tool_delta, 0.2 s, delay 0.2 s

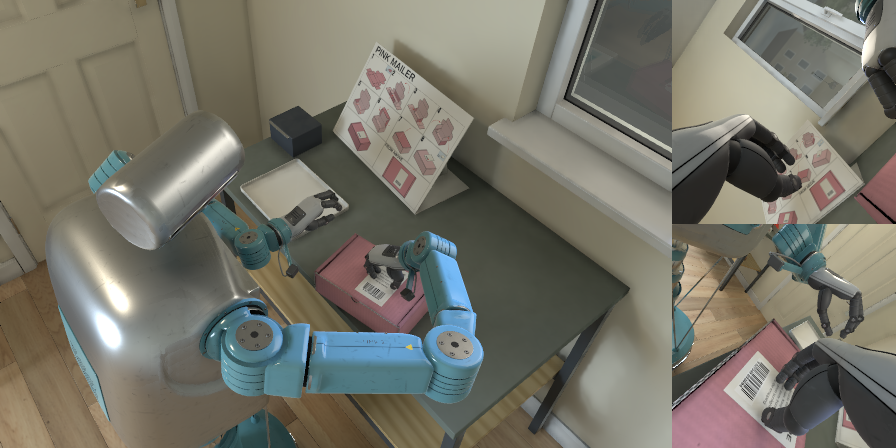R 106 1083 819, 5 99 13, -77 -5 63, 36, tips 16 21 124, 21 72 125, 4 72 125. L -11 1013 961, 59 57 57, -46 82 -34, 15, tips 15 -32 125, 21 -61 126, 4 -62 125. Base. Camera 1173, 0 74 67, 100 0 0

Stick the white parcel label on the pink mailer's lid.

R509501489500500500499t499501500i500500500m500500501 L498499501500500500501t500500500i500500500m500500500 B500500500
